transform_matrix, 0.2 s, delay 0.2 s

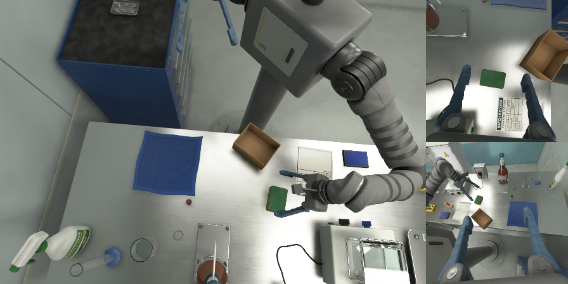R 344 -65 444, 38 65 -65, 85 -52 -2, 124. L 371 356 139, 26 -34 -90, -81 -59 -1, 124. Camera 626 260 935, -23 -23 -95, -76 65 3
right matrix: 0.351 0.854 0.384 0.344 0.552 -0.520 0.652 -0.065 0.757 -0.018 -0.654 0.444; gripper: 0.124
left matrix: 0.532 -0.806 0.258 0.371 -0.732 -0.591 -0.339 0.356 0.426 -0.008 -0.905 0.139; gripper: 0.124

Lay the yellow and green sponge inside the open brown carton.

right matrix: 0.351 0.854 0.383 0.344 0.552 -0.520 0.652 -0.065 0.756 -0.017 -0.654 0.444
left matrix: 0.532 -0.820 0.209 0.369 -0.764 -0.572 -0.300 0.370 0.365 0.000 -0.931 0.083
